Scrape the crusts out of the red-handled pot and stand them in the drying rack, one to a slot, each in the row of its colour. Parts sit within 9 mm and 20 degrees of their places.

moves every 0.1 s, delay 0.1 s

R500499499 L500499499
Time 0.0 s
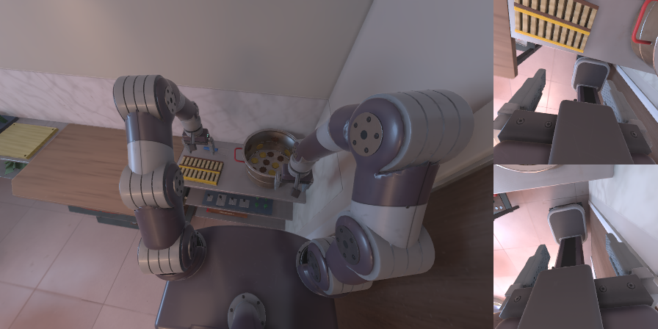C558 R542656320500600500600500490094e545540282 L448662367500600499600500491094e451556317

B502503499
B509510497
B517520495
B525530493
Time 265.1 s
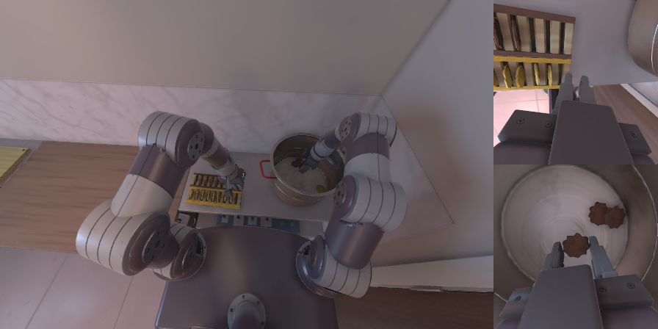C558 R566682361476596513543498590044e566571311 L496674333531595501594470482028e466561296

R466458486510491514500 L543465522502503483500
R466457485511491515500 L544466521502503483500
R467458486512492516500 L544466521503503483500
R468460487512492516500 L544467520503503482500
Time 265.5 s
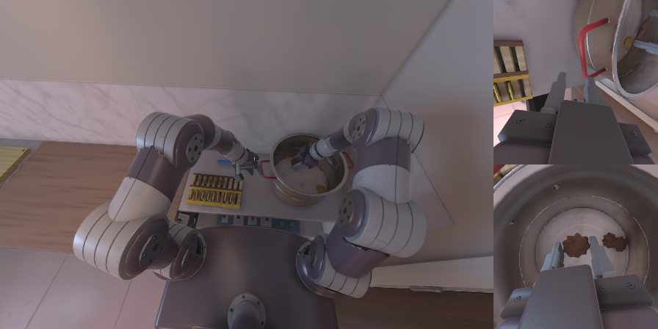C558 R552664355456586524532491594044e563560298 L515660342553585502583449476032e467561296

R474467490510493513500 L542471518503503481500
R481477493508495509500 L538476516503503482500
R490488496 L529486511503502485500
L522496505502501488500
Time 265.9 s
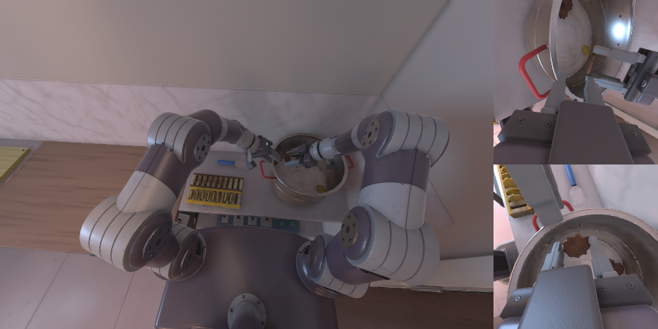C558 R542653352441575531527482595044e561556292 L532648350573569503566431470032e470565300

R499498498500500501500 L517504501501501493500
L513508499500500497492
L507506499
hold
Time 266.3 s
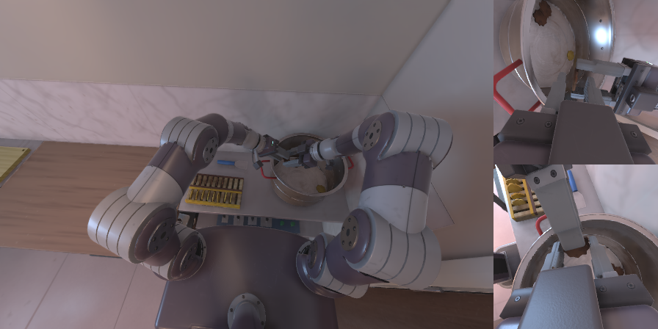C558 R542652351440574531527482595044e561556291 L539650351578562503560426469024e472569302

hold
L499499499501500500476
hold
hold
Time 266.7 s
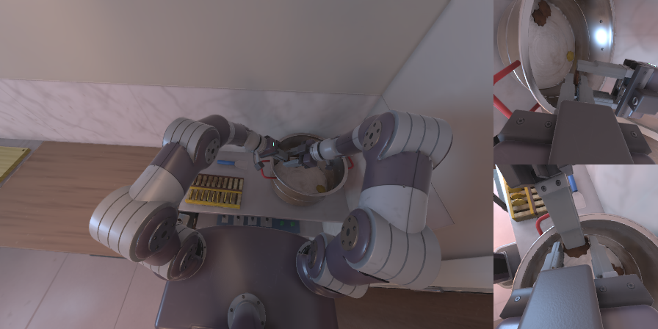C558 R542652351440574531527482595044e561556292 L539650351578562503560426469004e472569302

hold
hold
hold
R499499499500500500510
hold
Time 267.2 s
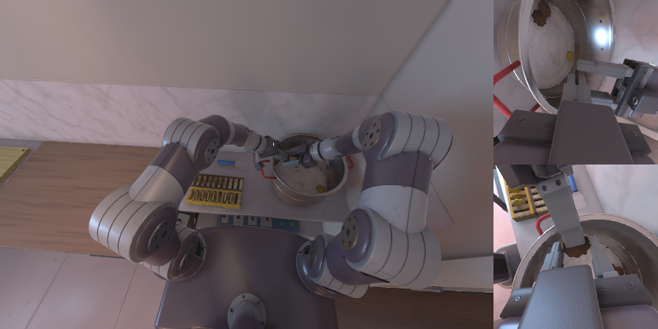C558 R542652351440574531527482595055e561556292 L539650351578562503560426469004e472569302

hold
hold
R501501499498502500500 L495497499500500501500
R504504499495505499500 L487492498499500502500
R508508498490510498500 L475492497498499508500
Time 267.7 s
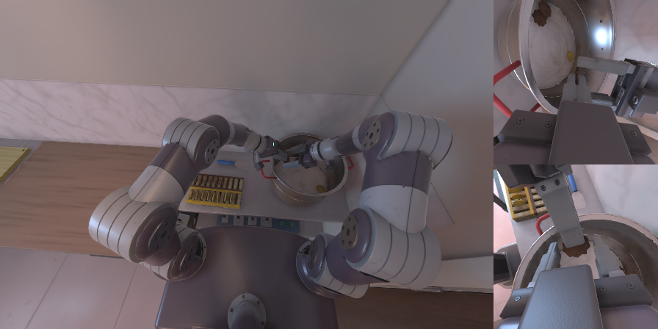C558 R542653351441575531529484594055e561556292 L538650351578563503561427469004e471567301

R513512497485515498500 L462495495497498517500
R516516497482520497500 L451503493496497522500
R518519497481523497500 L442514492496496524500
R519520498481524496500 L438524492497497523500
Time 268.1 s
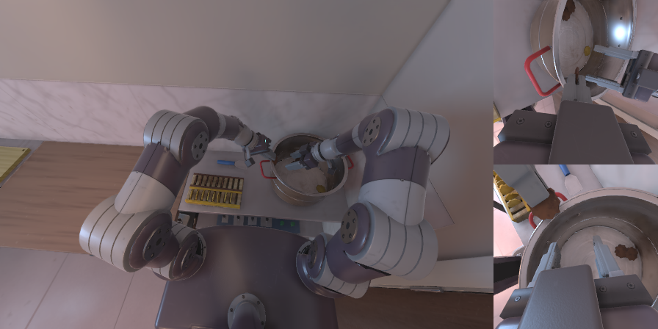C558 R548659351450583526551504586055e563557296 L520650349560580503578442474004e466559297

R520521498482525495500 L439530493497497522500
R521522498483526495500 L440533494497496522500
R522522497484526495500 L441535495497496522500
R524523496485527494500 L446536496498496522500
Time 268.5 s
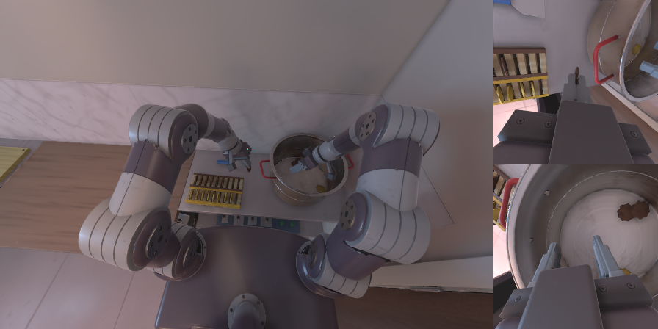C558 R558669350464591518580520557055e565560302 L495663347533595501593468481004e463559300

R526524496486528493500 L453537496499496522500
R528524496488528493500 L465532498500496519500
R529524495489528493500 L480525498500497514500
R530524493490529492500 L491516498500498508500
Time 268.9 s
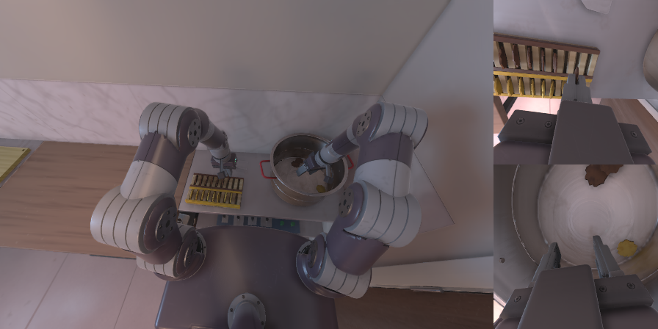C558 R569679348478597511597520515055e569565308 L477677346505600500599495487004e465564307

R532524492490529492500
R529522493492528492500 L499501499500500501500
R524519494493527491500
R517514495495523492500
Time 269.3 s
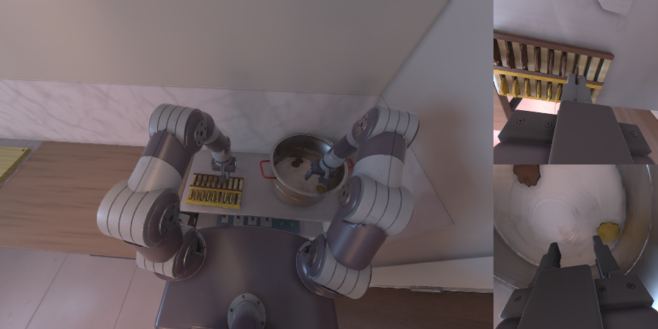C558 R582690345492600504595509472055e573572313 L476680346500600500599500488004e466565308

R510509496497517494500 L499499499
R504505497498510496500
hold
hold
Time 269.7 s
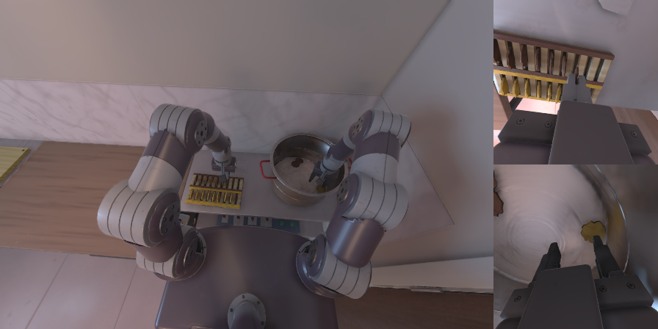C558 R586694344500600500587500451055e573574315 L476680346500600500599500488004e466565308

hold
R501505498500500500460 L499508499
R503512496500500500460 L499517499
R503515496501500500463 L499520500
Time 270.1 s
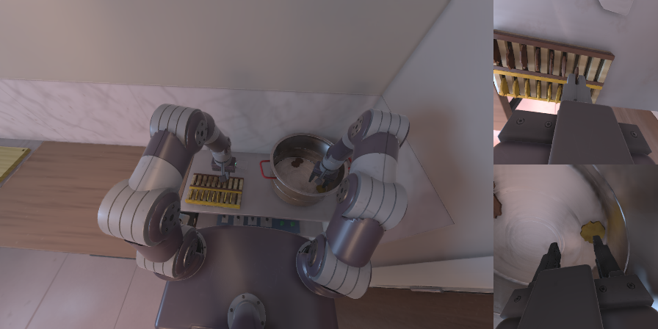C558 R587695344500600500587500451031e574576316 L475683346500600500599500488004e466568310

R502514497 L500519499
R501512498 L500518499
R500510499 L499515499500500500510
R499505499 L499508499500500500509
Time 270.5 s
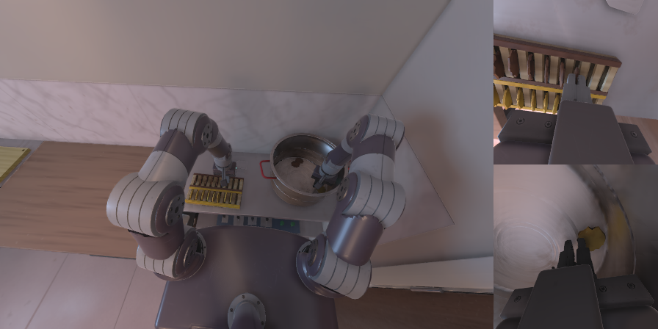C558 R587702343500600500587500451009e575581317 L475691345500600500599500488004e467573313

R499501499
R499501499
hold
hold
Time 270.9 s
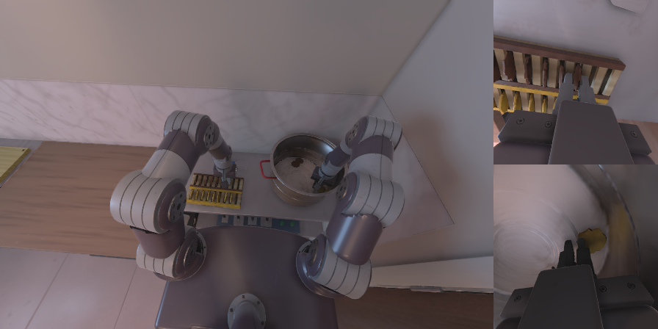C558 R588702343500600501587500451009e575581317 L476693346500600500599500488013e467574314

R495501501 L502491500501501497500
R490500504 L505480501501501494500
R487500505 L511469503501502489500
R486501505 L517462505502503484500
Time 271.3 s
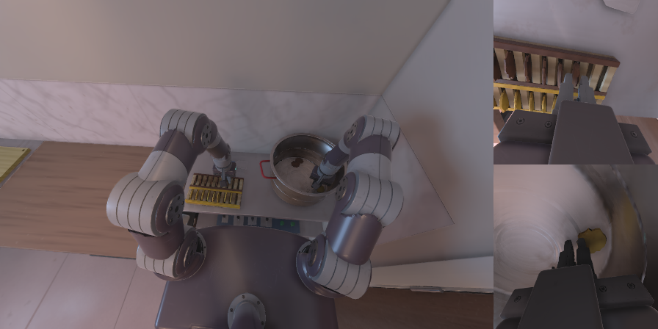C558 R585702344500600500587500451009e573581318 L477687346506600501599494487013e465568310

R487501504 L522457507503503482500
R489500503 L526454507503504480519
R493495502 L528453507503504478500
R498490500500500500540 L528453507503503477500
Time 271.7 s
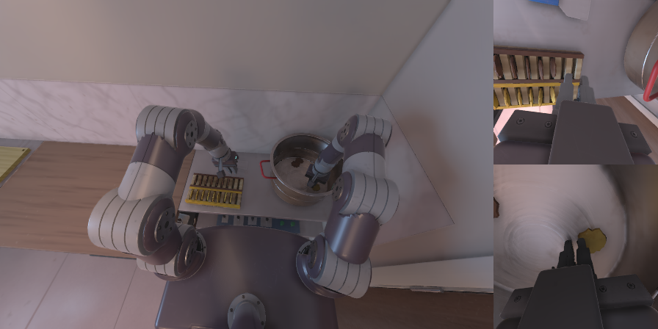C558 R581702347500600500587500451009e570581319 L488668349533594504593468481032e460561301

R505489497500500500540 L526453507503503476500
R511491493500500500540 L523456506504503476500
R514492492e505497496 L518466504504502481500e494496498
R513493493 L512478502502502487500e496496503
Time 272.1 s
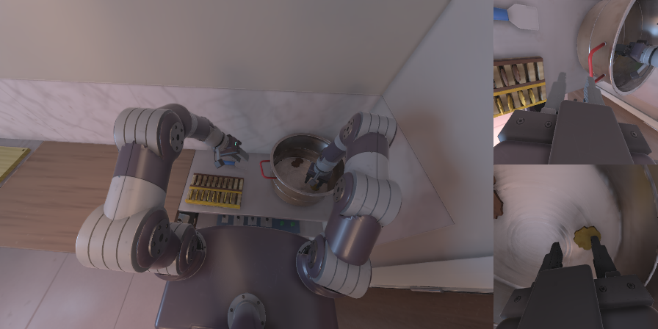C558 R584698345500600500587500451057e572578316 L498650352562578507577441475032e457558297

R508495495e505498497 L506488501501501492500e498499504
hold
R500499499500500500500
hold
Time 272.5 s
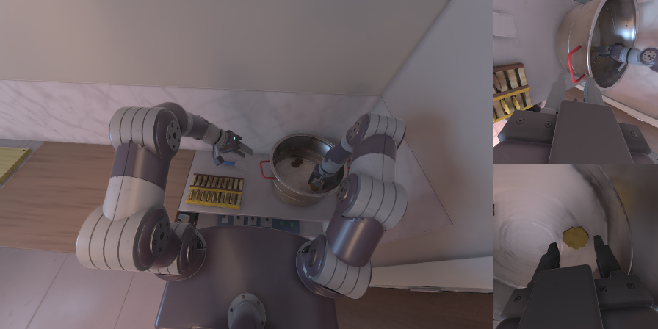C558 R586698343500600500587500451057e574577315 L501646353569572507571434473032e456558298

hold
hold
R500506499
R500513499
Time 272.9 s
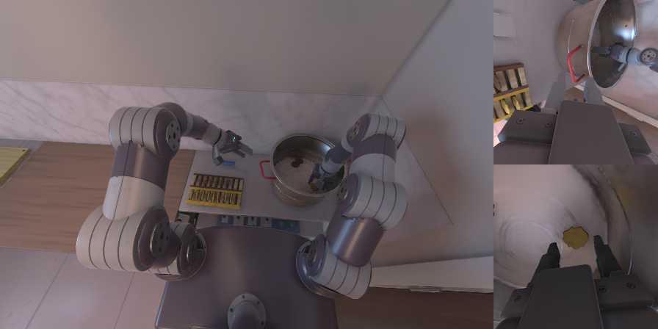C558 R587699343500600500587500451057e574578316 L501646353569572507571434473032e456558298

R500515499
R499513499
R499507498
hold
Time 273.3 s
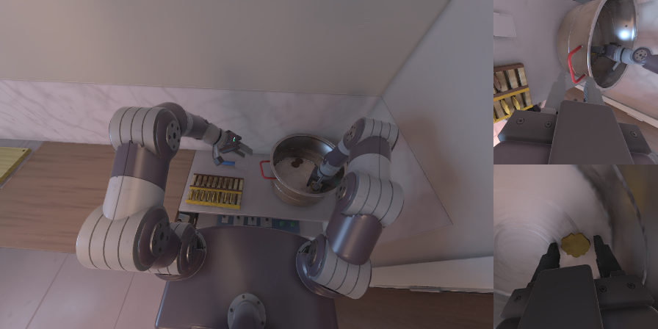C558 R587704343500600500587500451057e575583317 L500646353569572507571434473032e456558298

R500500499500500500484
hold
hold
hold
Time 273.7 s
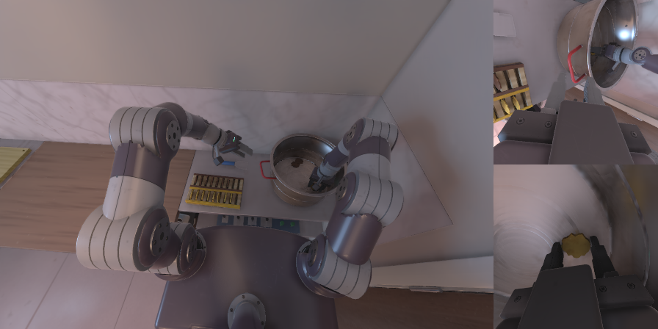C558 R587704343500600500587500451045e575583318 L501646353569572507571434473032e456558298

hold
hold
R496491500501503502500 L505499498
R491481500502507505500 L510500498500500499500
R483472501504512510500 L513500497
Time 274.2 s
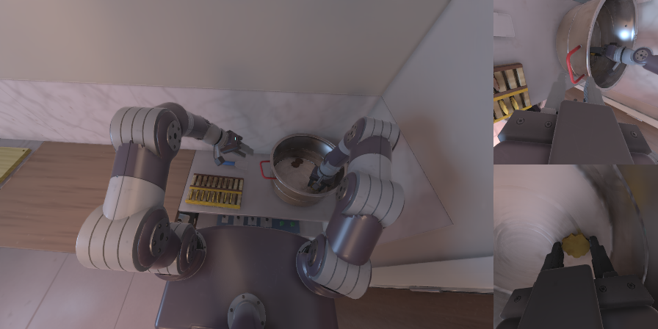C558 R585701343497600502585503447044e574580316 L503646352570571507570434473032e457558298

R473466503505517514500 L515499497500501498500
R465462505504520516500 L520499496
R460460505503521518500 L525500496501501497500
R458458505502521519500 L528500496501500497500
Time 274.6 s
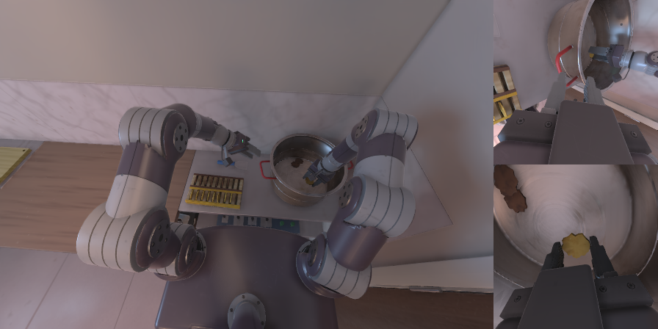C558 R571685346478597512563524426044e571568309 L512647352572569507568432472032e461559298

R459457505500522521500 L529500496501500497500
R460455506499522522500 L530499496501501496500
R460455506498522523500 L531499495501501496500
R461457506497520523500 L528500496501500496500
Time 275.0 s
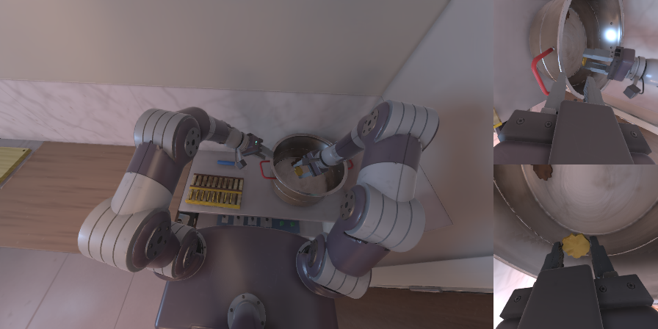C558 R554667348455587523526537411044e566558301 L525647350575566506565430471032e466561299

R464460505496518522500 L524501497501500496500
R472469504496513517500 L520503498
R480479502497509512500 L516504499501500497500
R489489501 L513505499
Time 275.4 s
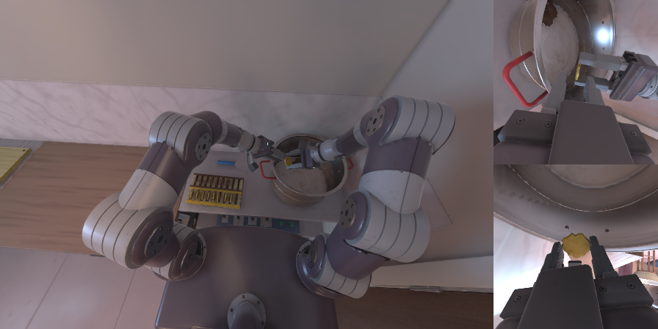C558 R542654351441575530498535406044e563553297 L534649350578563507562427470032e470564300

L510505499
R500499499500500501500 L508505499
R500499499 L507504500500500499492
L504502499
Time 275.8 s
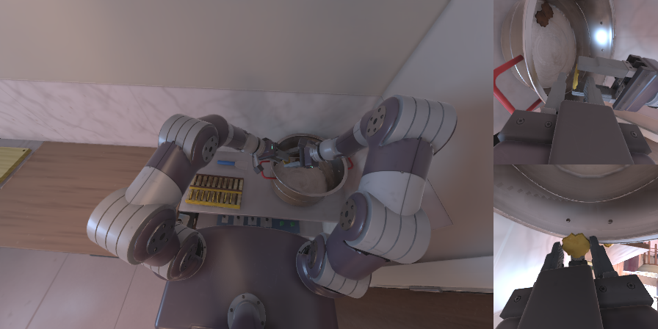C558 R542653351439574530496535406044e563553297 L538651350578562507561426470024e472567301

hold
L499499499
L499499499500500500476
hold
